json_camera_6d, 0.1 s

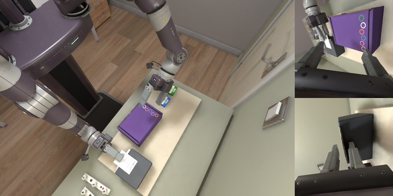R -116 257 646, 83 52 -19, -4 40 91, 26. L 17 18 658, -42 82 40, 70 1 71, 93. Base. Camera 777, -3 -45 -89
{"right": {"position": [-0.116, 0.257, 0.646], "rotation": [-0.551, 0.754, -0.357, -0.043, 0.402, 0.915], "gripper": 0.026}, "left": {"position": [0.017, 0.018, 0.658], "rotation": [-0.578, -0.578, 0.576, 0.700, 0.012, 0.714], "gripper": 0.093}, "base": [0.000, 0.000, 0.000]}

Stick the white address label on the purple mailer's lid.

{"right": {"position": [-0.117, 0.257, 0.646], "rotation": [-0.551, 0.754, -0.357, -0.044, 0.401, 0.915], "gripper": 0.000}, "left": {"position": [0.017, 0.017, 0.658], "rotation": [-0.578, -0.578, 0.576, 0.700, 0.011, 0.714], "gripper": 0.053}, "base": [0.000, 0.000, 0.000]}
